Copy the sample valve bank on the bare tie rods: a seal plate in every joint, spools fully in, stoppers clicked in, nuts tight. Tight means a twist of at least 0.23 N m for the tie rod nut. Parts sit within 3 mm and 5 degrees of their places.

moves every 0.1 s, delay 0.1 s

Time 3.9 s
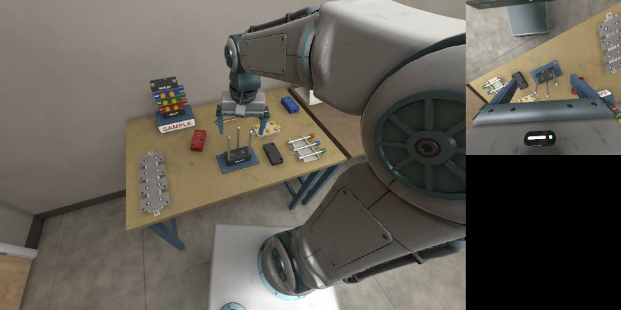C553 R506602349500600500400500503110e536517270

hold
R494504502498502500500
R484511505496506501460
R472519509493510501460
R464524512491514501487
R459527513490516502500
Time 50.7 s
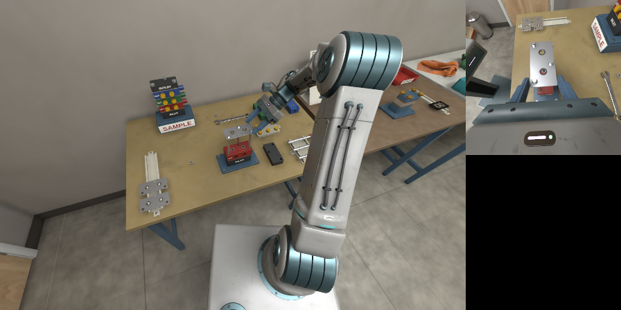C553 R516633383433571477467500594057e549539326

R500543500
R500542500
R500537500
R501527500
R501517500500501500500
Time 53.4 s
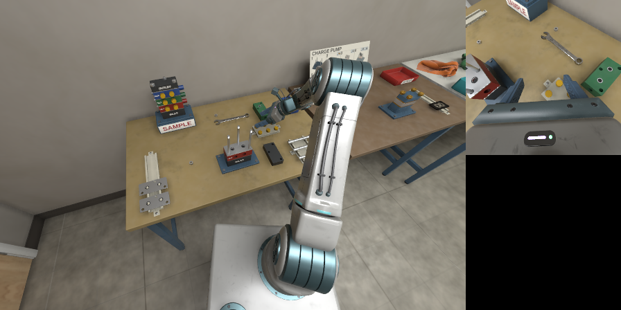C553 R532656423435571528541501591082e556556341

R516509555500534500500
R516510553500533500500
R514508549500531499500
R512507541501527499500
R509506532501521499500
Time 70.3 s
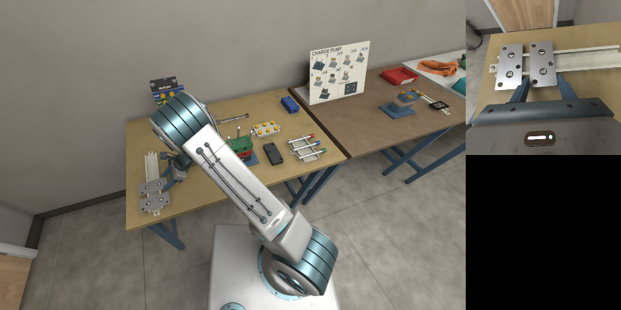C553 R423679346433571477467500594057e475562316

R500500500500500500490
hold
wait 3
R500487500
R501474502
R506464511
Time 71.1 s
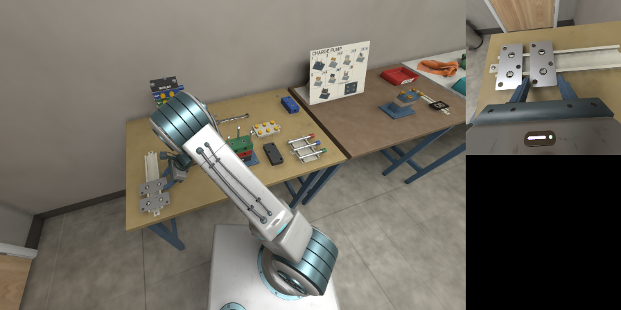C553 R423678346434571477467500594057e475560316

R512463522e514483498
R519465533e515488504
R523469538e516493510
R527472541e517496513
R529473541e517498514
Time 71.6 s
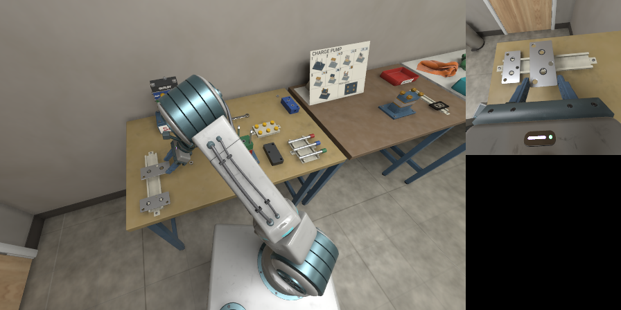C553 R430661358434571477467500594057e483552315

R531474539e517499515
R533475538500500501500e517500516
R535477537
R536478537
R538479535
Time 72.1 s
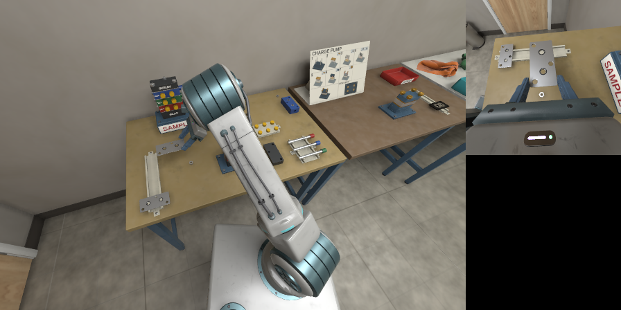C553 R446648378433571477467500594057e491551323

R541479533
R543480531
R544481529e519506517
R545482527
R547483524
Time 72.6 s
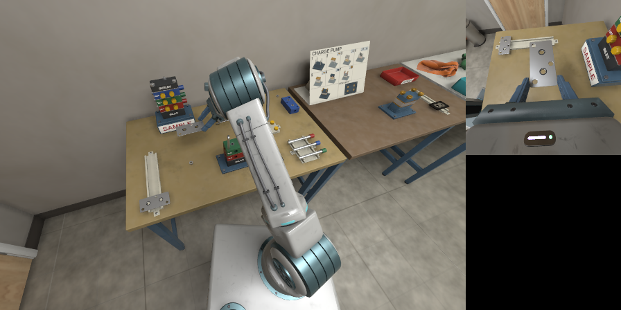C553 R467637395433571477467500594057e502553332

R550483520
R551484515
R551485508e522500508
R550486502
R544489495
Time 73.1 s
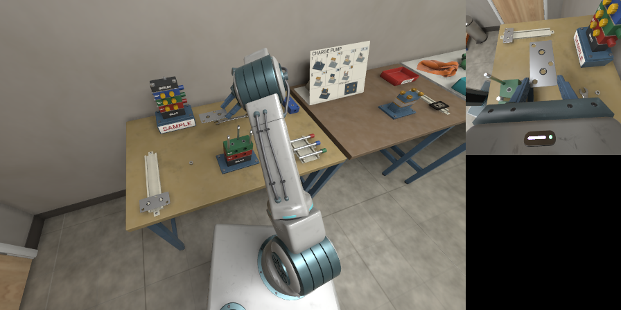C553 R493629404433571477467500594057e514555338

R536492491
R525495489
R516495491
R508498495
hold
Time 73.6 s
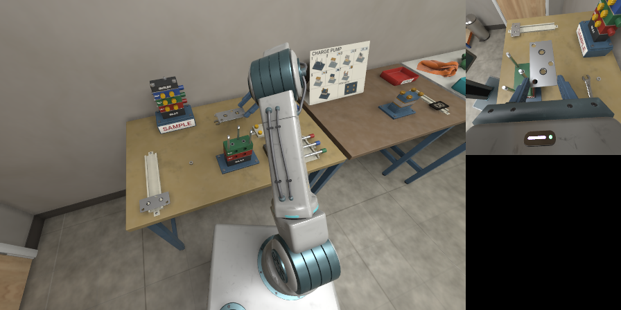C553 R510625401433571477467500594057e521551337

R500500500
R500499500
hold
hold
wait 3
R504501486
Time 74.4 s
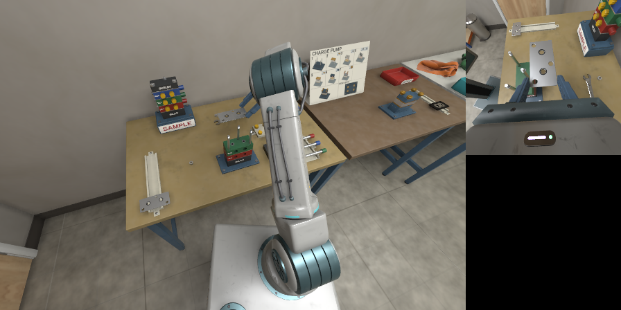C553 R510625400433571477467500594057e521551337

R509502472
R513502462e498479480
R514503461500500500500e498481480
R510507472
R505509484
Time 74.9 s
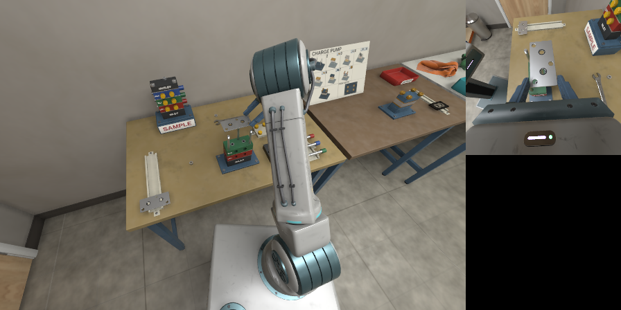C553 R515627387433571477467500595057e521544330

R502510495
R500509499
R500505500
hold
hold
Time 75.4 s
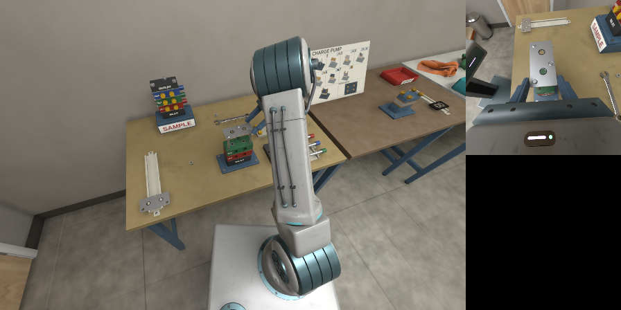C553 R516631383433571477467500594057e521543329

R501513500
R500527500
R500535500
R500534500
R500526500
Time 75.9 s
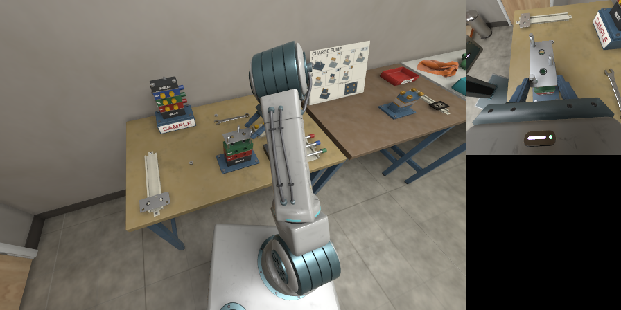C553 R516640383433571477467500594057e521547333

R501518500
R500508500
hold
R500499500
hold
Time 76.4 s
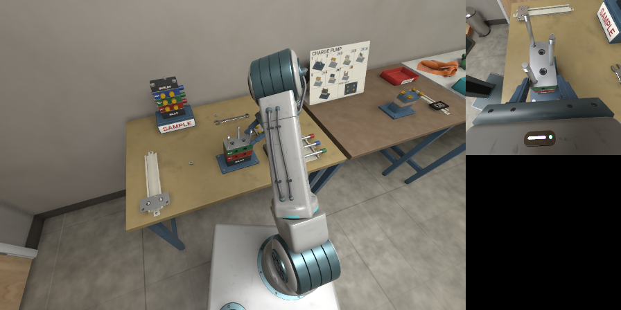C553 R516648383433571477467500594057e521551337

R500500499500500500515
hold
R500500500
hold
R501499501
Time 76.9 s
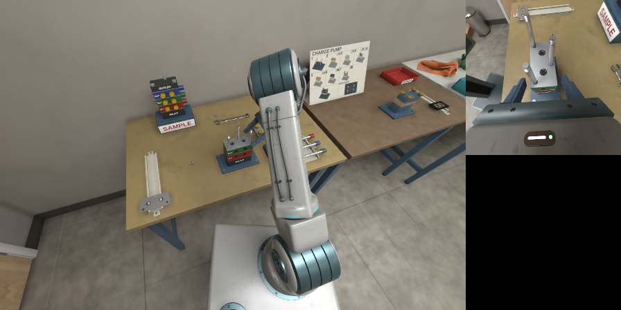C553 R516648383433571477467500594072e521551337

R506494502
R511488503e502498499
R514484504
R514484505
R512487504
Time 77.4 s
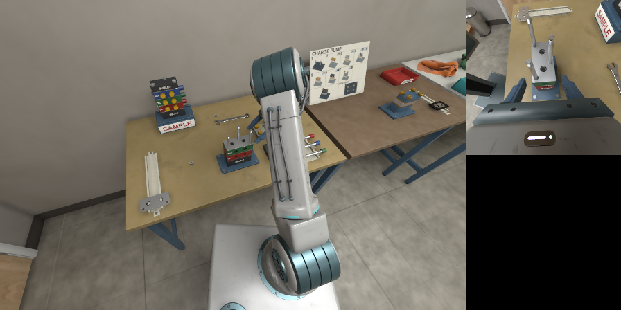C553 R520643385433571477467500594072e522550337

R510491503
hold
hold
R500500500
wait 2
R500495500e499495499
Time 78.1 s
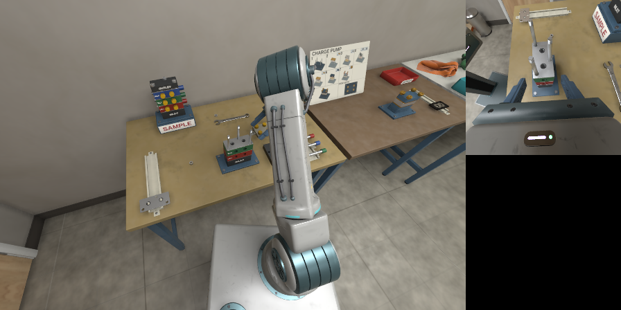C553 R524640386433571477467500594072e524550337

R500487500e499487499
R500479500e499479499
R500474500e500475498
R500473500e500475498
R500475500e500476498
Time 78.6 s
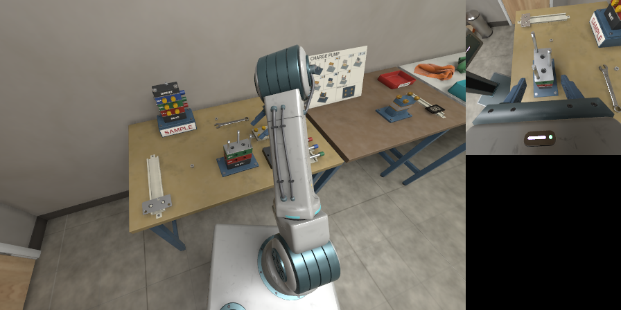C553 R524639386433571477467500594072e524550336

R500478500e500478499
R500481500e500480501
R501488500e499484503
hold
R500500500
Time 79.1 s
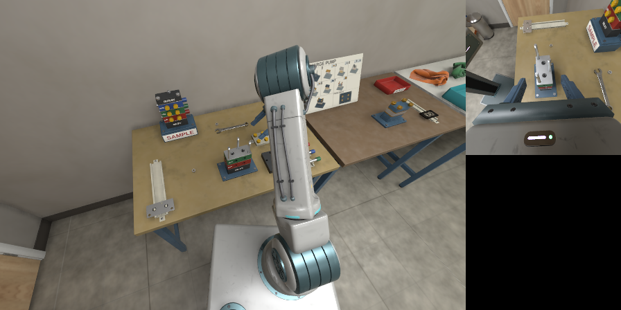C553 R524640386433571477467500594072e524550336

hold
hold
hold
B503500502
B513500508
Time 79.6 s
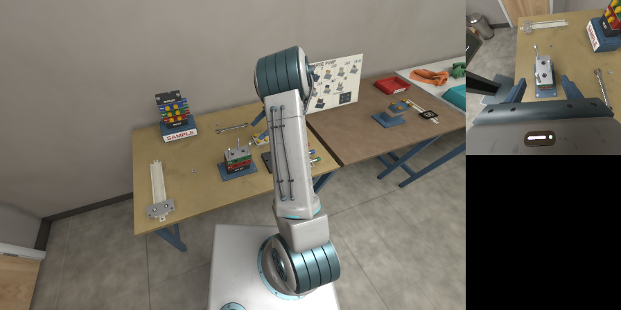C553 R524640386433571477467500594072e524550337

B528500519
B542501529
B553502537
R499500500 B560502540
R499500500 B562502540
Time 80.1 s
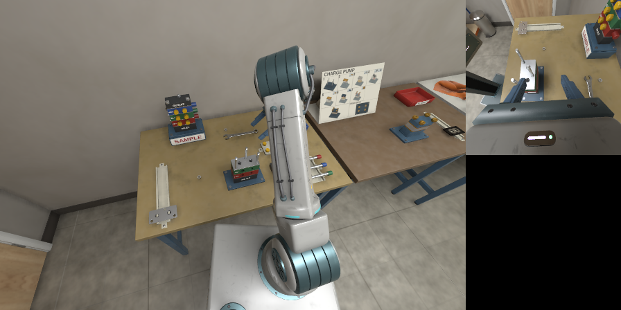C553 R524640386433571477467500594072e525550334

B558502537
B550502534
B538501525
B523501514
R502499499
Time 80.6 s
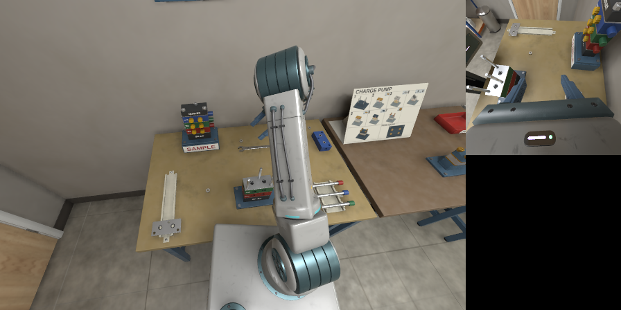C553 R523640385433571477467500594072e524550335

hold
hold
hold
hold
hold
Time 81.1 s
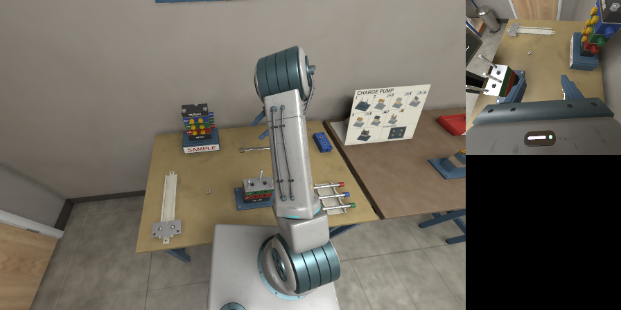C553 R524640386433571477467500594072e524550337

R512505503500506500500
R524510509500513500510
R539516513500520500500
R546518515500524500500
R550520516500526500500e524513512
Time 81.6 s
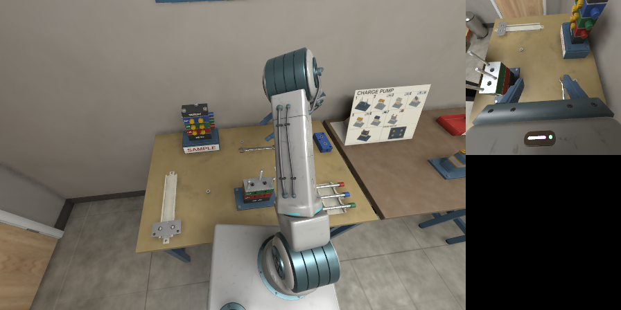C553 R535645390430571491487500599082e529551339

R551521517500526500500
R551521517500526500500
R552520517500526500500
R552520517500527500500e524515509
R553521517501527500500e523516509
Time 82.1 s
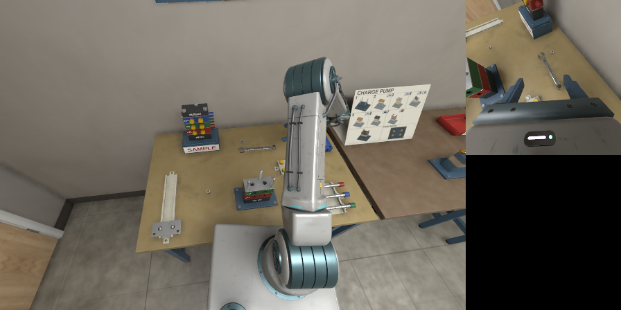C553 R561655398433571523533501594082e542558345

R553521516501526499500e523516507
R553521516500526500500e523517506
R553520516500526500500e521518506
R553520516500527500500
R554521515500527499500
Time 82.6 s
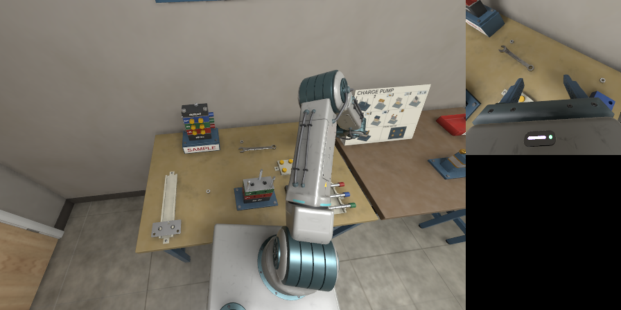C553 R586665406448570548569501573082e554568349

R554521515500526499500
R554520515501526500500e517520504
R551519514501525500500e514521505
R545517512500522499500
R538513510500518499500
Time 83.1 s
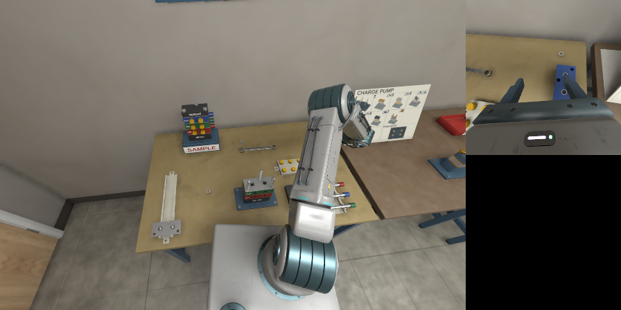C553 R616677414478570567595501531082e564578351

R528509507500514500500
R518507505500510500500
R508503503
R503501502
hold
